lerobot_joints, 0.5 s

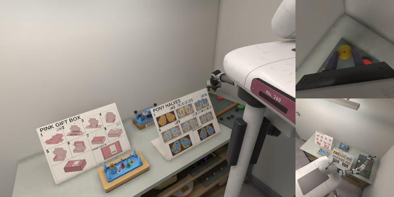R joints 31 84 -89 47 -114 57 34, 1041 -112 69, 54 -12 -83, -21 -98 1, 41. Torso joints 659. Base. Camera -270 436 730, 89 2 -46, -3 -100 -9
{"j1.pos": 30.9, "j2.pos": 83.8, "j3.pos": -89.3, "j4.pos": 47.2, "j5.pos": -113.7, "j6.pos": 57.2, "j7.pos": 34.4, "grip.pos": 38, "t1.pos": 659.4, "forward.pos": 0.0, "left.pos": 0.0, "turn_left.pos": 0.0}

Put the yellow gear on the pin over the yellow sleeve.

{"j1.pos": 37.3, "j2.pos": 89.2, "j3.pos": -91.0, "j4.pos": 76.5, "j5.pos": -119.6, "j6.pos": 70.6, "j7.pos": 60.3, "grip.pos": 29, "t1.pos": 659.4, "forward.pos": 0.0, "left.pos": 0.0, "turn_left.pos": 0.0}
